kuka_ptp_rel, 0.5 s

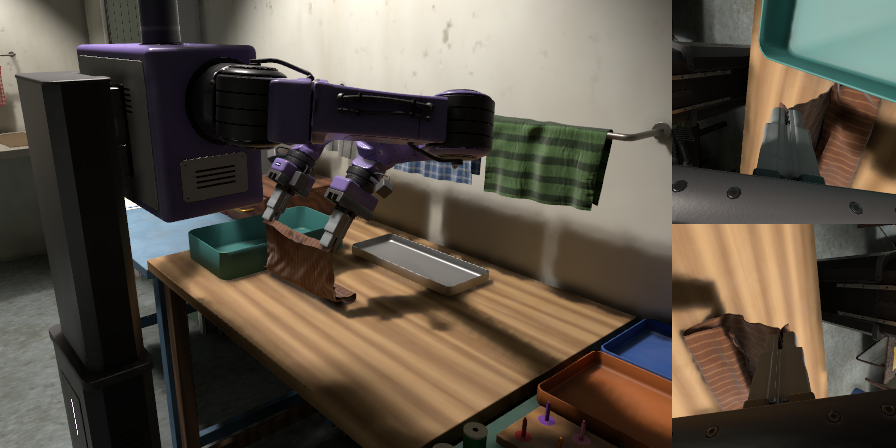R joints 84 37 76 109 -33 -104 11, 311 -94 143, -59 1 -81, -81 0 59, 2. L joints 70 42 91 111 -34 -120 20, 312 120 143, -59 1 -81, 81 -1 -59, 2. Torso joints 823. Base. Camera -330 -939 536, 58 75 -32, 79 -62 -1

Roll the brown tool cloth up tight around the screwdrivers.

R: PTP_REL {A1 -0.35, A2 -2.53, A3 0.77, A4 -7.12, A5 2.19, A6 -3.25, A7 -2.43}
R: GRIP(4.1)
L: PTP_REL {A1 1.25, A2 -3.05, A3 -0.26, A4 -7.41, A5 2.50, A6 -2.50, A7 -2.62}
L: GRIP(4.1)
